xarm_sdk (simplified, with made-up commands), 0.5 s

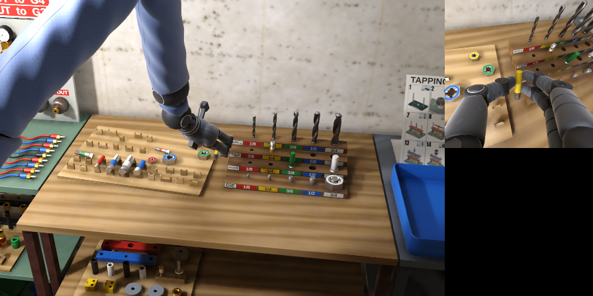R 216 -1017 116, 17 -68 -72, -94 -32 8, 8, tips 0 -16 176, 15 14 177, -15 14 178. Base. Camera -827 -118 967, 64 -56 -53, -66 -76 1
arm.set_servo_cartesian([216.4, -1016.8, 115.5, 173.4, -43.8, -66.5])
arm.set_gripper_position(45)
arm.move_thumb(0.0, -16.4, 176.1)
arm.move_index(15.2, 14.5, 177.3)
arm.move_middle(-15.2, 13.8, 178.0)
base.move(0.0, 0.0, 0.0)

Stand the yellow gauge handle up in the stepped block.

arm.set_servo_cartesian([178.3, -1067.4, 117.8, 179.3, -65.1, -74.3])
arm.set_gripper_position(0)
arm.move_thumb(0.0, -3.8, 170.4)
arm.move_index(15.2, 5.5, 173.6)
arm.move_middle(-15.2, 3.8, 174.0)
